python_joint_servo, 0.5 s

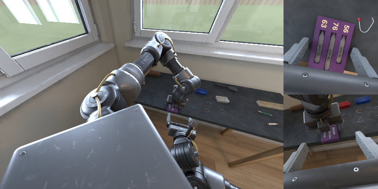R joints 66 -11 -118 112 56 -74 -139, 389 235 878, 64 71 -31, 74 -67 0, 99. L joints 104 39 -129 120 -72 -25 37, 489 374 778, 27 30 -91, 74 -67 0, 88. Torso joints 628. Camera 86 74 1328, 31 64 -70, 90 -43 0
right.servo_j([1.156, -0.199, -2.055, 1.956, 0.986, -1.289, -2.430])
right.gripper.move(0.099)
left.servo_j([1.811, 0.682, -2.258, 2.093, -1.265, -0.434, 0.649])
left.gripper.move(0.088)
torso.move(0.628)

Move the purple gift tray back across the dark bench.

left.servo_j([1.811, 0.682, -2.257, 2.092, -1.264, -0.434, 0.648])
left.gripper.move(0.066)
